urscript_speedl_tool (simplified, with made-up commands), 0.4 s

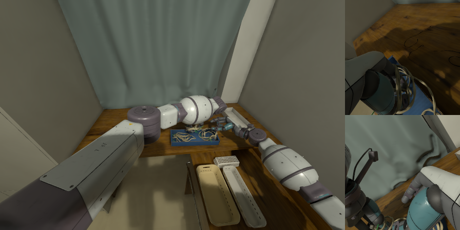R 282 516 608, -94 29 19, 17 -8 98, 29, tips 21 24 153, 22 92 155, 9 54 93. L 166 572 618, 8 100 0, 98 -8 -19, 9, tips 25 -49 150, 30 -76 152, 6 -80 152. Base. Head 0 36. Camera 750, 0 58 81, 100 0 0

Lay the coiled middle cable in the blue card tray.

right: speedl(in_tool([0.000, 0.000, 0.000, 0.00, 0.00, 0.00]), a=5)
right: rq_move(194)
right: set_thumb([0.000, 0.000, 0.000])
right: set_index([0.000, 0.000, 0.000])
right: set_middle([0.000, 0.000, 0.000])
left: speedl(in_tool([0.000, -0.001, 0.019, 0.00, 0.00, 0.00]), a=5)
left: rq_move(66)
left: set_thumb([0.003, 0.001, 0.001])
left: set_index([0.000, -0.016, 0.001])
left: set_middle([0.000, -0.007, 0.001])
set_base([0.000, 0.000, 0.000])
set_head([0.00, 0.00])
